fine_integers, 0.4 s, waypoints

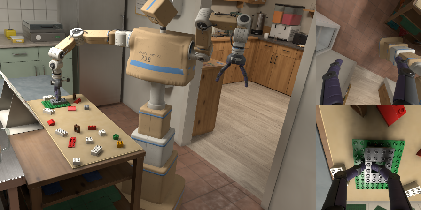R 295 -594 37, 1 1 -100, 58 81 1, 8, tips 0 -13 144, 0 12 145. L 300 501 383, 0 0 -100, 0 -100 0, 126, tips 0 75 146, 0 -74 147. Base. Camera 1815 643 831, -87 -30 -38, -36 93 9
29548,-59422,3690,9598,29889,156,839,0,-1282,14428,0,1218,14522,29982,50125,38274,31406,-5,-23,12610,0,7453,14603,0,-7407,14654,0,0,0

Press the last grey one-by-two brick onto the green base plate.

29532,-59560,4229,9608,29896,152,1731,0,-1863,14452,0,1756,14583,30023,49915,38355,31412,-5,-23,12610,0,7453,14603,0,-7407,14654,1,-3,2
